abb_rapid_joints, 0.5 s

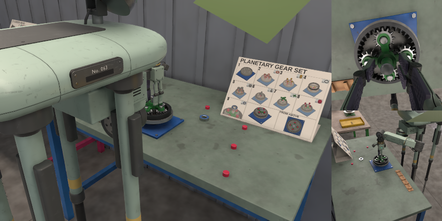R joints -92 106 65 130 62 98 -34, 524 124 121, 0 0 -100, -16 -99 0, 47. Torso joints 620. Base. Camera -328 -575 600, 72 54 -44, 60 -80 1
MoveAbsJ [-92.4,105.5,64.7,130.1,61.9,98.2,-33.9], vmax, fine, tool0;
g_MoveTo 46.9;
Set_torso [619.9];
Set_base [0.0,0.0,0.0];

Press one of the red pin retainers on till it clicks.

MoveAbsJ [-82.8,111.4,65.4,119.1,59.2,99.5,-35.2], vmax, fine, tool0;
g_MoveTo 32.8;
Set_base [-0.1,0.1,0.0];
